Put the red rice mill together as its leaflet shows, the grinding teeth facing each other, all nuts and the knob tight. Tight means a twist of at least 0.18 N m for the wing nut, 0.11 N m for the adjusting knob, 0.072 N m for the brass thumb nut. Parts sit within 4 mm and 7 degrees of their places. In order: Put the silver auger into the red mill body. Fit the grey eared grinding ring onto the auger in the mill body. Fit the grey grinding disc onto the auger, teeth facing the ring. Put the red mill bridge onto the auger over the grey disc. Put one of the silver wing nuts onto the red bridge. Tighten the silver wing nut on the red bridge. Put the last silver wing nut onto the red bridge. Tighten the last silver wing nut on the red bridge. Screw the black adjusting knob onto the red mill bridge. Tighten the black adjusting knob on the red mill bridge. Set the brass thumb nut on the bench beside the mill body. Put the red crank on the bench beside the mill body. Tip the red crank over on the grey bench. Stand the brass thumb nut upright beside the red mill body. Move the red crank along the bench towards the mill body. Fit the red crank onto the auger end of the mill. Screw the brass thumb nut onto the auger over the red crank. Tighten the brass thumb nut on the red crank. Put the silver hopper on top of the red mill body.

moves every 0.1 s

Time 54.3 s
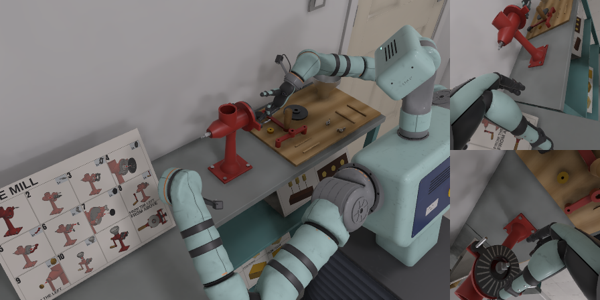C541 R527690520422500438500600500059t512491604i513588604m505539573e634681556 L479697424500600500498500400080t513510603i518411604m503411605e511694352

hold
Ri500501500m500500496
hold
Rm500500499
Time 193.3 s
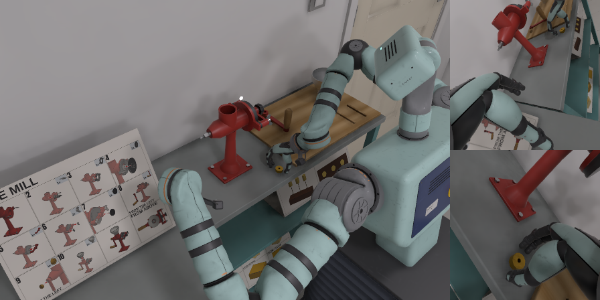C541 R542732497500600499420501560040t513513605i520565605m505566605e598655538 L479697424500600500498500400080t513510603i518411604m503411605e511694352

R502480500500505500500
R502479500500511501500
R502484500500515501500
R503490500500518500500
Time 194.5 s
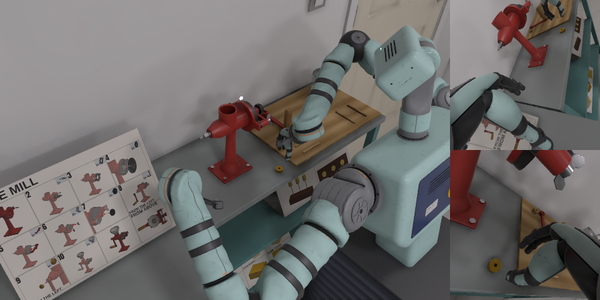C541 R545718498497600499482501598040t513513605i520565605m505566605e593643529 L479697424500600500498500400080t513510603i518411604m503411605e511694352

R505488504500518500500
R506488504500518500500
R506488504499519500500
R506488504499519500500
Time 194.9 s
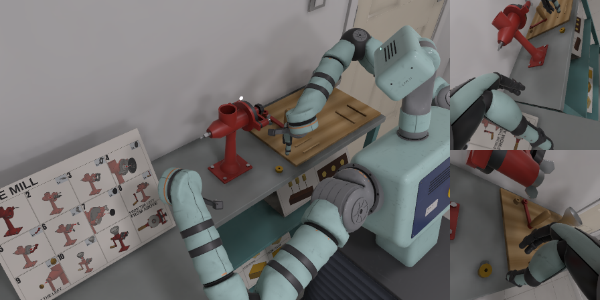C541 R547713500497600498511502599040t513513605i520565605m505566605e593641527 L479697424500600500498500400080t513510603i518411604m503411605e511694352

R506488505500518500500
R505488506500518500500e500500500
R505488506499519500500
R506489507499519500500
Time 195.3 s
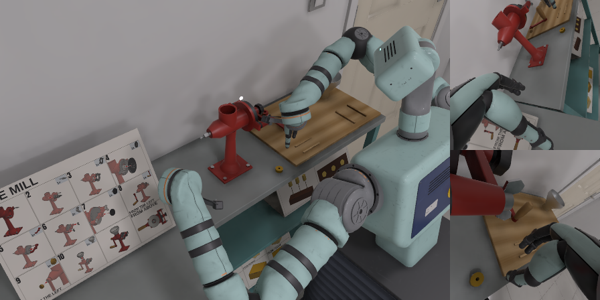C541 R549708503496600498539503592040t513513605i520565605m505566605e593640528 L479697424500600500498500400080t513510603i518411604m503411605e511694352

R506488507500518500500
R505488507500518500500
R505489508499518500500
R505490508499518500500
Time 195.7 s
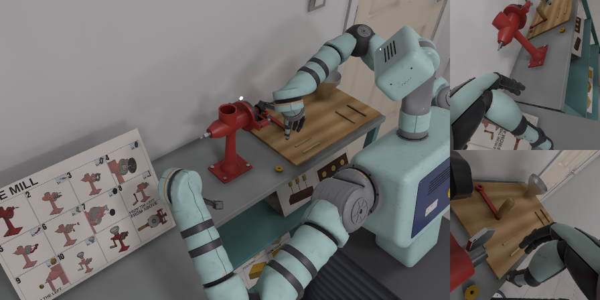C541 R551704506496600498563504578040t513513605i520565605m505566605e595638529 L479697424500600500498500400080t513510603i518411604m503411605e511694352

R505490509499518499500
R505490510500518499500
R505490509500519500500
R504490509499519500500
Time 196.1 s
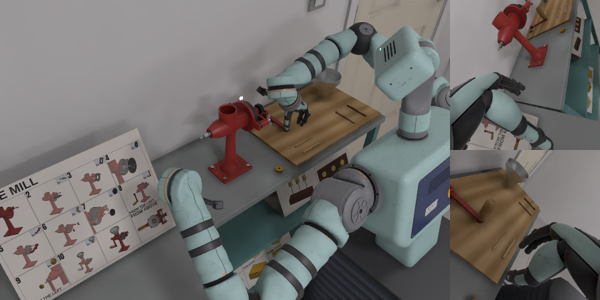C541 R552700510496600498582504556040t513513605i520565605m505566605e597638530 L479697424500600500498500400080t513510603i518411604m503411605e511694352

R504491510499518500500e503503506
R504492511500518500500e503505505
R504492511500518499500e503499503
R504492511499518499500e503497502
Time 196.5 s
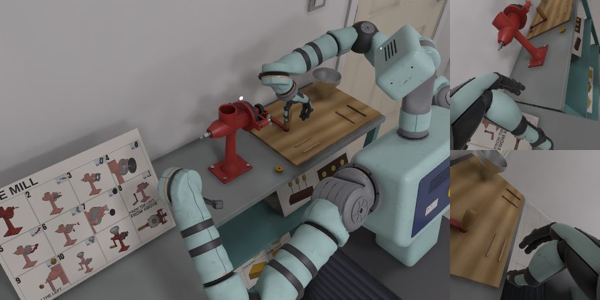C541 R553696515496600499595504531040t513513605i520565605m505566605e599638533 L479697424500600500498500400080t513510603i518411604m503411605e511694352

R503493511499518500500e504500504
R503493511500519500500e503501504
R503494512500519500500e503500504
R503494512499518500500e503500504
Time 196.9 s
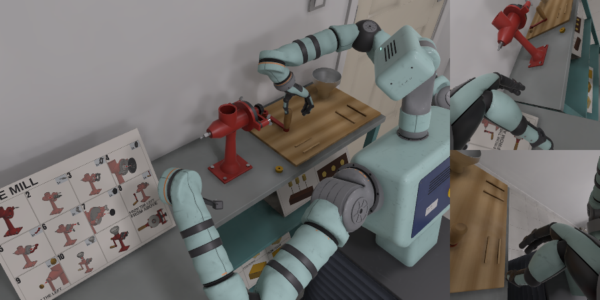C541 R554694521496600499600504503040t513513605i520565605m505566605e601638535 L479697424500600500498500400080t513510603i518411604m503411605e511694352

R503495511499518500500e502502504
R503496511500518499500e504505505
R503496512500518499500
R502496512500518500500
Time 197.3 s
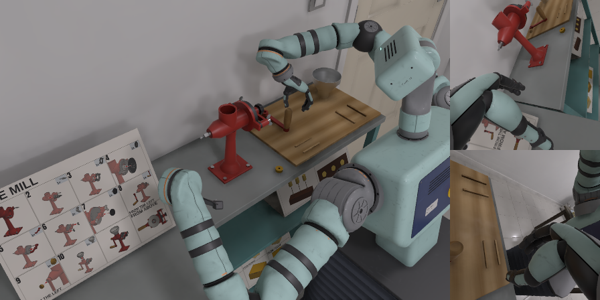C541 R554693526497600499597503475040t513513605i520565605m505566605e603639538 L479697424500600500498500400080t513510603i518411604m503411605e511694352

R502497511500519500500
R502498511499519500500
R502498511499518500500
R502499511500518500500
